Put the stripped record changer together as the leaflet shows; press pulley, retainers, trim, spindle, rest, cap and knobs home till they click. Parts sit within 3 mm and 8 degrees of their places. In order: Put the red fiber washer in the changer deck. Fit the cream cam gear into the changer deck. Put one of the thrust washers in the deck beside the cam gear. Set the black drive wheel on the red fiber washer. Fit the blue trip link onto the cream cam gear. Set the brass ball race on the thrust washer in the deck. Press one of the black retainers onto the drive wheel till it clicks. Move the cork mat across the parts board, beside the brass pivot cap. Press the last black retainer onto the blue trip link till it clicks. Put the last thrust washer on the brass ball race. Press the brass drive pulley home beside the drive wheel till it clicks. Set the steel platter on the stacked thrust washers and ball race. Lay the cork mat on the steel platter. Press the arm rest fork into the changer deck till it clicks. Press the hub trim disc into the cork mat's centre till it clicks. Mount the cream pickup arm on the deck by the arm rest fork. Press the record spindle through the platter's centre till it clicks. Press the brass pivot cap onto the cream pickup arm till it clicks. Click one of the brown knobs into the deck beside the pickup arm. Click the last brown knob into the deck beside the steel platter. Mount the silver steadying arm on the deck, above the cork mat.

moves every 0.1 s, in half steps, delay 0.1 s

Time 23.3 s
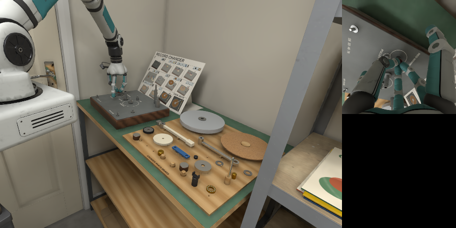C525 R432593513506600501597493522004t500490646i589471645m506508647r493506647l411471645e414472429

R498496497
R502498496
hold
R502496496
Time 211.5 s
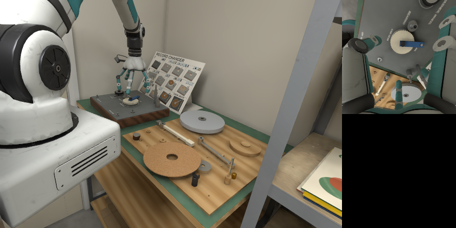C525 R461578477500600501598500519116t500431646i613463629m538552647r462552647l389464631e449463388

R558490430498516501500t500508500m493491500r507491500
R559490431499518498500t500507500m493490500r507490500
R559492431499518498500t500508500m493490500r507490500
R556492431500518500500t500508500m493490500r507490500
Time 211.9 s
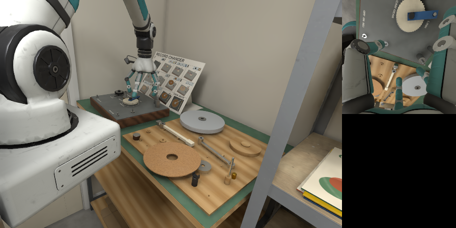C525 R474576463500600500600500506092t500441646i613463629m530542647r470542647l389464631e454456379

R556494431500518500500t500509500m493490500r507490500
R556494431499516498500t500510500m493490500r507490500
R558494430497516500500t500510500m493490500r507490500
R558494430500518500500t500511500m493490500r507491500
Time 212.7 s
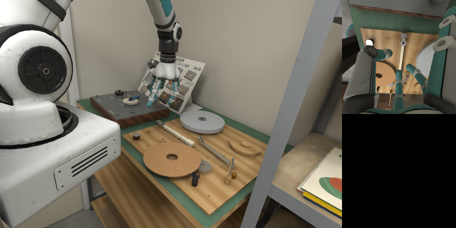C525 R499575434500600501598500480040t500466646i613463629m515520647r486520647l389464631e461447363

R558498430500518500500t500511500m498497500
R559498431500518500500t500503499m497496499r503496499l499500499
R557498432499518498500t500511494i497501502m492489494r507490494l501501501
R556498431499518498500t500502500i500500499m500500501r500500501l498500498
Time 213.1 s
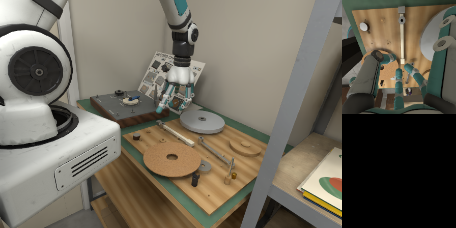C525 R511575420500600501595500468026t500476646i613463629m512516646r489516646l389464631e465446357

R556496431500518500500t500504499i499500500m499498499r501499499l498499498
R556498431498516501500t500508497i497501503m497495497r504495497l500499500
R556500431498516501500t500498502i502499499m503503502r498503502l497499497
R556500431499518498500t500496503m503505503
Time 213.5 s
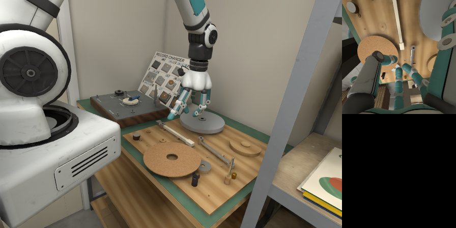C525 R523575405499600500590501456012t500485643i610464631m508510643r492511643l390464632e469445351

R556502431499518498500
R556504431499516498500m502503501l497499497
R556508431500516500500
R555514432500518500500r499501500
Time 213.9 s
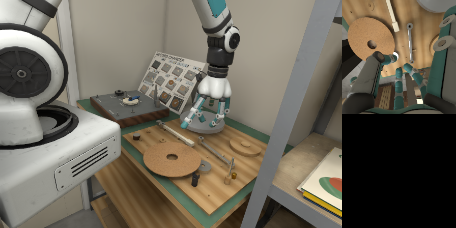C525 R537576389500600500583501444025t500479647i613463629m512517647r488516647l389464631e474446347

R554522435499518498500
R551530437499516498500
R547542442499514498500
R540556449499512498500
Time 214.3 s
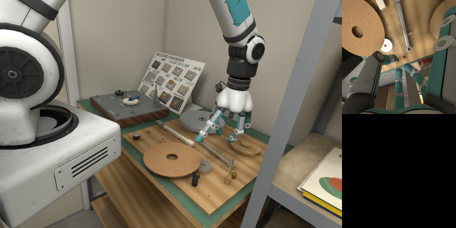C525 R549583376500600500575500434026t500479647i613463629m512517647r488517647l388464630e482450345

R531566461499510498500
R520572473500506500500
R510566486500504500500
R503548493
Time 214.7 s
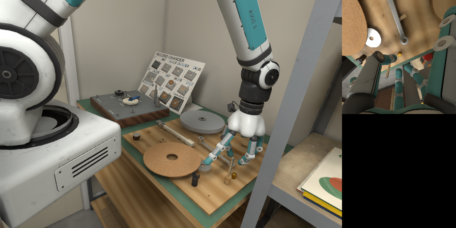C525 R554596370499600500572501430026t500479647i613463629m512517647r488517647l388464630e493457346

R498526497500500497500
R497512500
R497504500
hold
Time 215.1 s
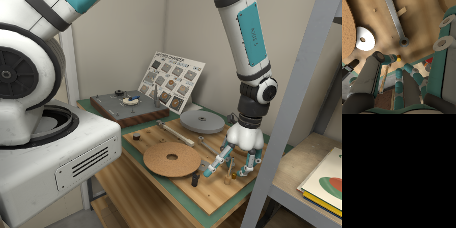C525 R554602370500600500571500430026t500479647i613463629m512517647r488517647l388464630e495459346

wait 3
R497498500
R496498501
hold
hold
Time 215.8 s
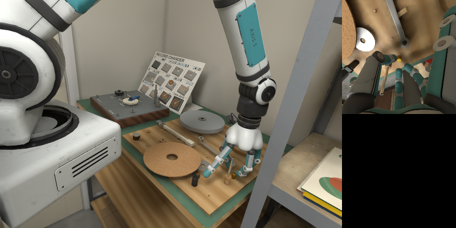C525 R554602370500600500571500430026t500479647i613463629m512517647r488517647l388464630e495459347

hold
R499506498
R499512498
R499518498
R499520498
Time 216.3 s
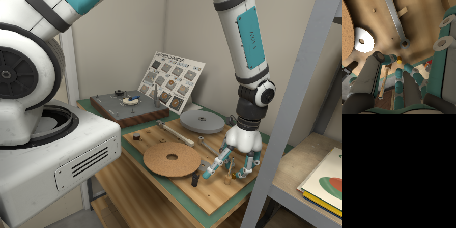C525 R554604370500600500571500430026t500479647i613463629m512517647r488517647l388464630e496461347

R499516498
R497508500
R497502500
hold
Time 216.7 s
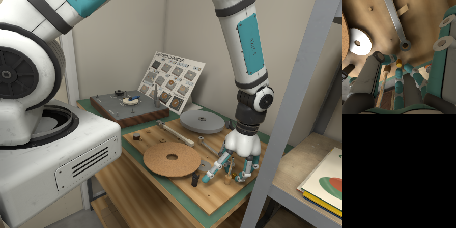C525 R554607370500600500571500430026t500479647i613463629m512517647r488517647l388464630e498462348

hold
Rt500502500m499498500r501498500l499500499
Rt500505500m497496500r503496500
Rt500505500m497496500r503496500
Rt500505500m496495500r503495500l498499498
Rt500505500m496495500r503495500
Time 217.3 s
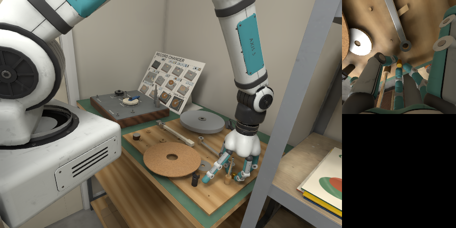C525 R554607370500600500571500430018t500483647i613463629m510514647r490514647l389464631e498462348

Rt500505500m496495500r504495500
Rt500505500m496495499r504495499
Rt500506496i499501501m496494496r504495496
Rt500518487i497501503m490486488r511486488l502501502
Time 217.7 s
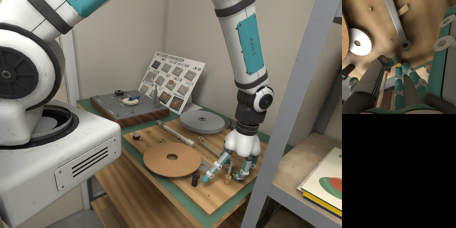C525 R554607370500600500571500430010t500487648i613463629m508510648r492511648l388463630e498462348

Rt500528478i494502505m484478480r516479480l505502505
Rt500530476i493502506m483478479r517477479l508503507
Rt500529477i493502505r516477480l508502506
Ri494502505l507502505
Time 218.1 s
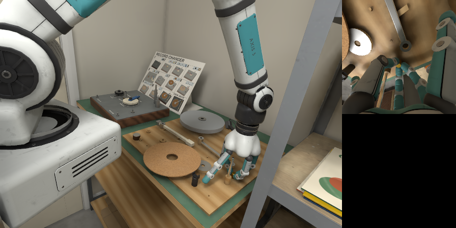C525 R554607370500600500571500430007t500489645i605466636m507509646r493510646l395466636e498462348

Rt500528478i494502505l506502504
Ri494502504l506502504
R499496498i497501502l506502504
R499490498i498501501r515477480l506502504
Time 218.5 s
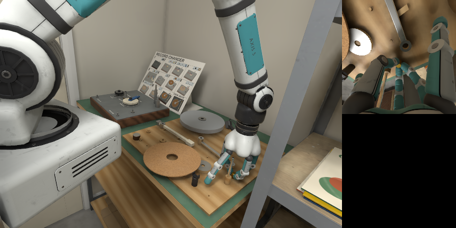C525 R554607370500600500571500430007t500488645i599468641m507509646r493510646l401468640e498462348

R499480498i497501502
R497464500
R495450503
R484432516
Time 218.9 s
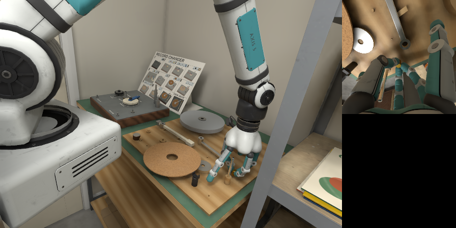C525 R554602370500600500571500430007t500488645i596469642m507509646r493510646l406469643e494458346

R469420532
R451426549
R439440563500502500500
R432454570
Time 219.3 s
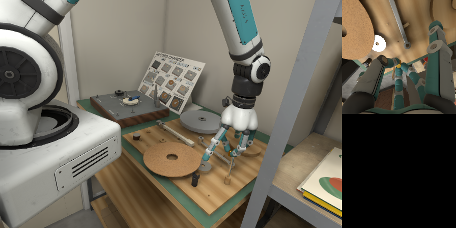C525 R546587378501600500571500430007t500488645i595469643m506509646r493510646l406469644e481449347

R430462574
R428472575
R427476576501502502500
R427480576
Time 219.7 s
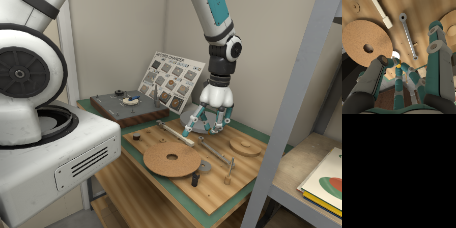C525 R531579395501600500571499429007t500488645i595469643m506509646r493510646l406469644e471446350

R428482578
R427484576
R427486576501502502500
R427490576m484479481r515476479
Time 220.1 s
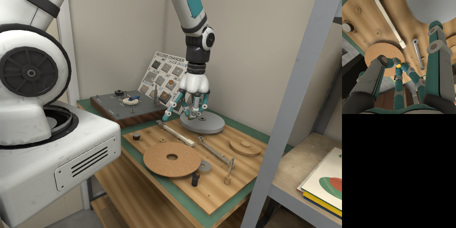C525 R513576414501600500570499428007t500488645i595469643m506509646r493510646l406469644e464445355

R428492578
R428492578
R428492578501502502500
R428494578
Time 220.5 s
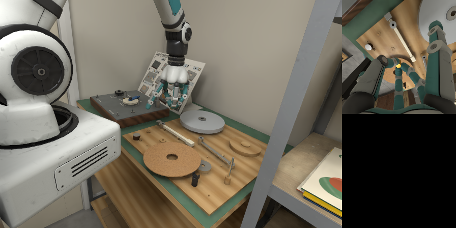C525 R499574429501600500569499428007t500488645i595469643m506509646r493509646l406469644e459446362

R427496576
R427496576
R427496576
R428498578501502502500
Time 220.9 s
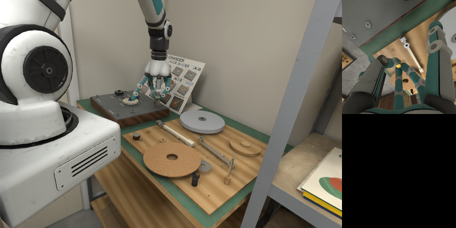C525 R483574446500600500569499427007t500488645i595469643m506509646r493509646l406469644e455450370

R428498578
R427500576
R427500576
R430502577502502499500
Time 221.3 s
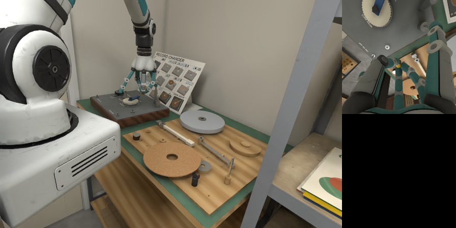C525 R467574463500600499568500427007t500488645i595469643m506509646r493509646l406469644e449456381

R430502577
R427504576
R427506576501500502500
R428508575501502502500
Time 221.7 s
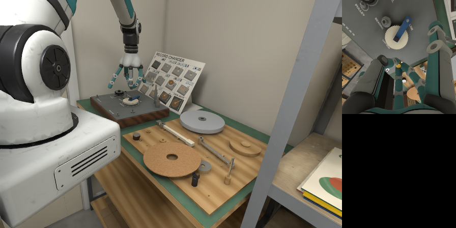C525 R451575480501600499567499426007t500488645i595469643m506509646r493509646l406469644e443466391

R428512575
R428518575
R432524573
R442536563
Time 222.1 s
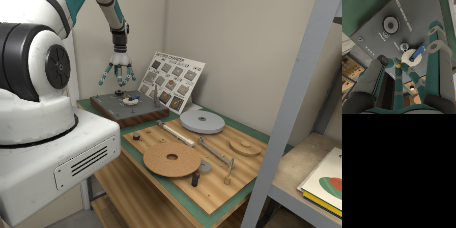C525 R435579497500600499567499425007t500488645i595469643m506509646r493509646l406469644e437483403

R455546547503502500500
R474542526
R493530507
R500516497
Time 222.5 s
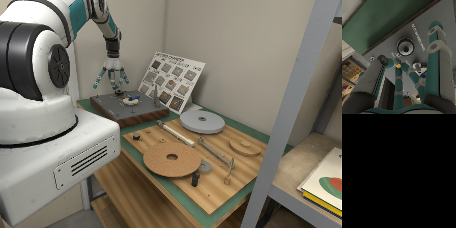C525 R427588506501600500566499425007t500488645i595469643m506509646r492509646l406469644e433496408

R502508496
hold
hold
hold
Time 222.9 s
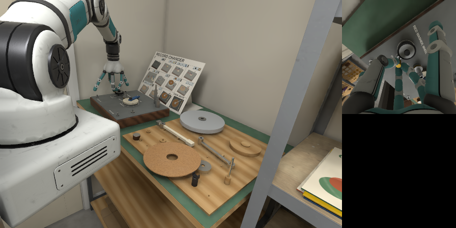C525 R427590506500600500566500425007t500488645i595469643m506509646r492509646l406469644e434496408

hold
hold
R501496494
R503496493
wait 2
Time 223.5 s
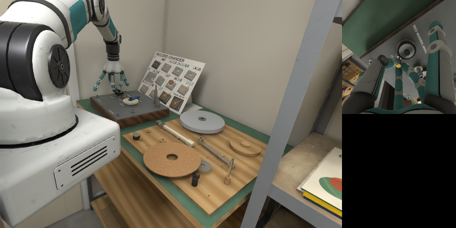C525 R427590506500600500566500425007t500488645i595469643m506509646r492509646l406469644e434495408

hold
R500500497
R503504498
R503506498
R502506496
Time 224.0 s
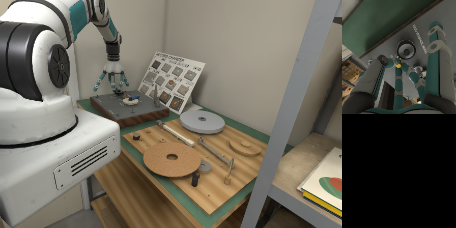C525 R428591506500600500566500425007t500488645i595469643m506509646r492509646l406469644e434496408

R499506496r515475478
R500506497
R500506497
R502506496
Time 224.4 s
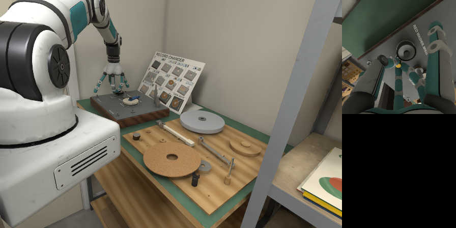C525 R428592506500600500566500425007t500488645i595469643m506509646r492509646l406469644e434497409

R500506497
R500508497
hold
R500500497
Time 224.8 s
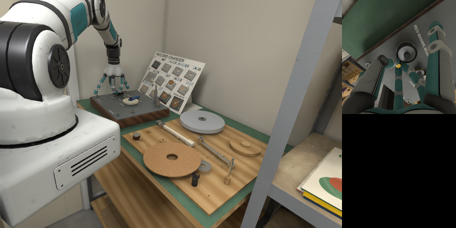C525 R428595506500600500566500425007t500489645i595469643m506509646r492509646l406469644e434498409

Rm486479482r516476478
hold
hold
R502504496
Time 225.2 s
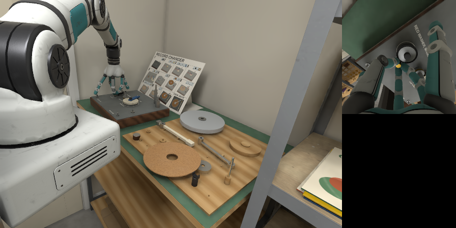C525 R428595506500600500566500425007t500489645i595469643m506509646r492509646l406469644e434498409

R502508496
R502514496
R502518496
Rt499527479
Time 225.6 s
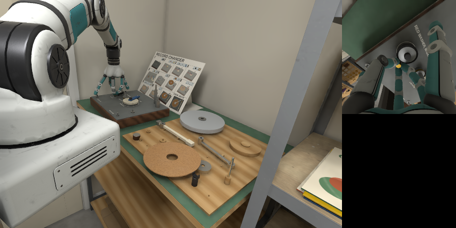C525 R428595506500600501566501425007t500489645i595469643m506509646r492510646l406469644e434499409

hold
R502516496
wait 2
R502518496
R502522496
R502524496t500527479m484477480r517477480
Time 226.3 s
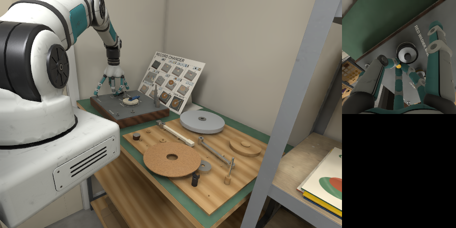C525 R428595506500600501566501425007t500489645i595469643m506510646r492510646l406469644e434499409

R502524496
hold
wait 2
R502510496t500515491m492487491r509488491
R502500496t500499500m500499500r500499500
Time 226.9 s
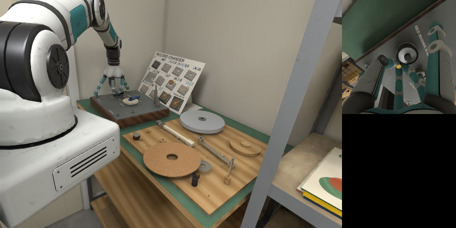C525 R428595506500600501566500425007t500489645i595469643m506510646r493510646l406469644e434499409

R502500496m500501500r500501500
R502498496
R502492496t500500499m500500499r500500499
R502482496t500500499m501500499r500500499
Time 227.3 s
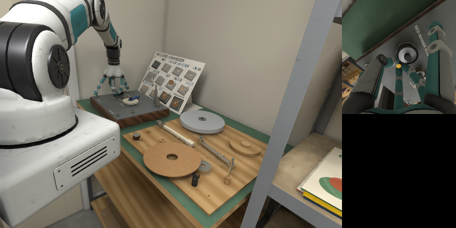C525 R428595506500600500566500425012t500487645i595469643m507512647r492512647l406469644e434499409

R502468496t500497499m502502499r498503499
R501460494m502503499
R499470496t500497501i506498496m503504501l493498495
R499484496t500498502i509497493r499502501l489497493
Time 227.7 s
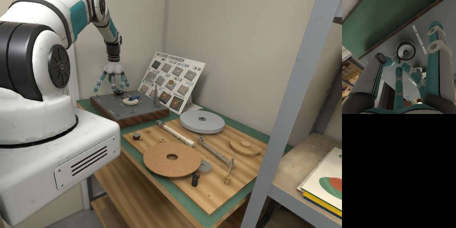C525 R428589506500600500566500425018t500484645i596469642m509514646r490514646l405469643e434495408

R500494497t500498502i509497493r499501501l489496492
Ri510497492l489496492
Rt500499500i510497492m501500500l492497493
Rl491497492
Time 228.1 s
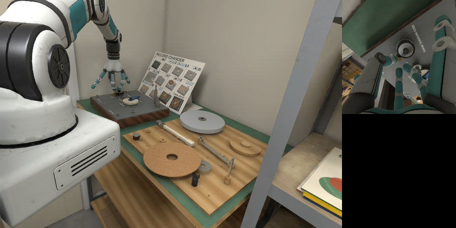C525 R428588506500600500566500425021t500482647i608465633m510515647r489515647l393465635e434495408

Rt500498500m501501500r499501500l497499497
Rt500484505m509512505r491512505
Rt500451506i501500499m529539506r471539506l500500499
Rt500422492m545561495r455562495l497499496
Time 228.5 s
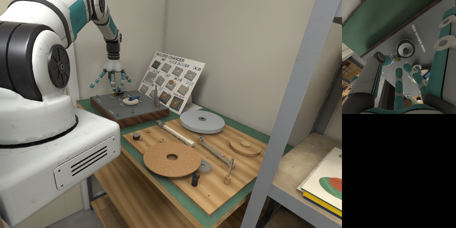C525 R428588506500600500566500425038t500472650i612464630m515521650r484522649l392465634e434495408

Rt500427481i500500499m548566479r453565479l495498495
Rt500452478m534547475r466547475l495498494
Rt500475483
Rt500491493l495499495
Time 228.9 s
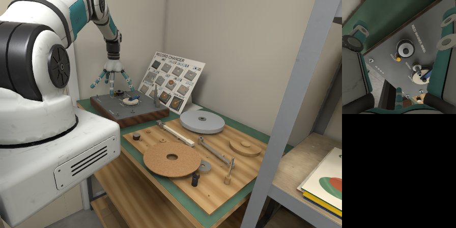C525 R428588506500600500566500425158t500392634i612464629m566590634r434591634l392464633e434495408

hold
Rt500496495
Rt500498497
Ri499500501r501499500l497499496
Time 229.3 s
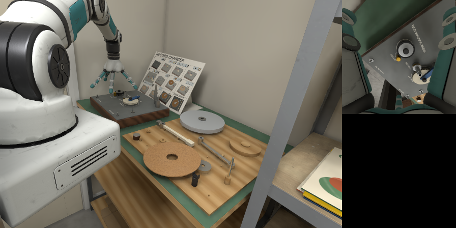C525 R428588506500600500566500425158t500385629i612464629m569595629r430596629l392465633e434495408

R502488496t500503502i495501503m497496503r503496503l500500499
R504476495t500507506i492503505m495493505r505493505l504501501
R513462491t500510509i489503507m493491507r506491506l507502502
R526456484t500511509i489503507m493491507r507491507l506502502
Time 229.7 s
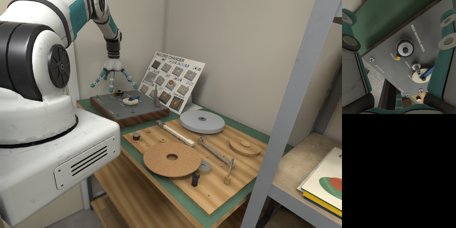C525 R429584505500600500566500425158t500390633i604466634m565589634r435589634l397467637e434492407

R538454481t500511508i489503508m493491508r507491507l504501501
R545462478t500511507i490504507m494491507r507491507l505502503
R550468477t500511507i490504507m494491507r507491507l508503505
R551474476t500510506i489504506m493491507r506492507l510503507
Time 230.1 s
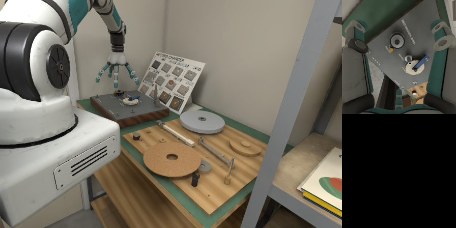C525 R436577502500600500566500425158t500402642i594470642m558580641r442580641l402468638e439483403

R553478475t500508504i489503504m493491505r505492505l510503507
R555480473t500507501i490503502m493491502r506492502l510503505
R555484473t500506500i491503501m494491500r506491501l511503503
R555486473t500504500i491503500m494491500r506491500l511504501
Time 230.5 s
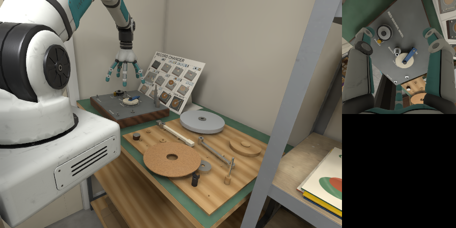C525 R449572497500600500566500425153t500414646i579474647m548567647r451568647l416473646e444477399

R556486475t500503500i491503500m494492500r506492500l509503500
R558488474t500504500i490503500m494491500r506491500l509503500
R556490472500498500500t500507500i490503500m493491500r506491500l509503500
R556492472t500509500i489504500m493491500r507491500l510503500
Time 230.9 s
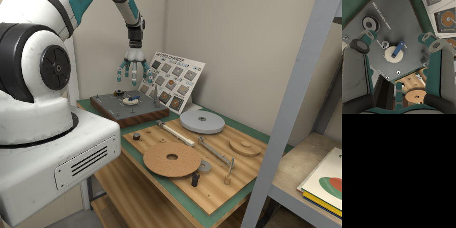C525 R460571492500600500566500425135t500419647i569478647m542558647r457559647l427476647e449473396

R555492473t500510500i489504500m493491500r507491500l511503500
R555492473t500510500i489504500m493491500r507491500l511504500
R556494472t500509500i489503500m493491500r507491500l511504500
R558494474t500509500i489503500m493490500r507491500l511504500
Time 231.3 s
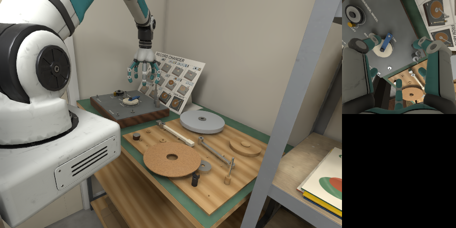C525 R472569487500600500567500426108t500431647i556482647m534547647r465548647l439480646e454470393

R556496472t500509500i489504500m493490500r507490500l511503500
R555494473t500510500i489504500m493490500r507490500l511503500
R555494473t500510500i489504500m493490500r507490500l511504500
R558496474t500510500i488504500m493490500r507490500l511504500
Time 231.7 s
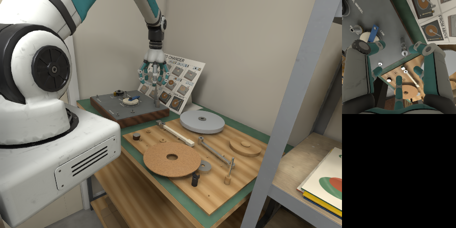C525 R484569482500600500567500426082t500443647i543486647m526536647r473537647l452484647e459468390

R558498474t500510500i488504500m493491500r507490500l511504500
R558498474t500511500i488504500m493491500r507490500l511504500
R555498473t500511500i495502500m497495500r503495500l511504500
R555498473t500511500i495502500m497496500r503495500l511503500
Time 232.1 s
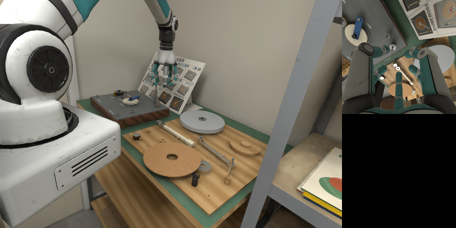C525 R496569477500600500567500425055t500456647i530491647m518525647r481525647l465489647e464468388

R556500472t500511500r502497500l505501500
R556502472t500511500l505501500
R556504472t500505498i492502497m496494497r505494497l507502497
R556504475t500501500i499500500m500499500r501500500l501500500
